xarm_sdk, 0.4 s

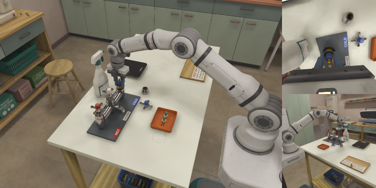R 750 -131 118, 0 0 -100, -99 12 0, 30. Base. Camera 279 728 900, 28 -70 -66, -93 -36 -1
arm.set_servo_cartesian([749.8, -131.1, 117.9, 179.7, 0.2, -96.9])
arm.set_gripper_position(229)
base.move(0.0, 0.0, 0.0)

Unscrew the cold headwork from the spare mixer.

arm.set_servo_cartesian([749.3, -131.2, 117.6, 180.2, -0.4, -51.9])
arm.set_gripper_position(160)
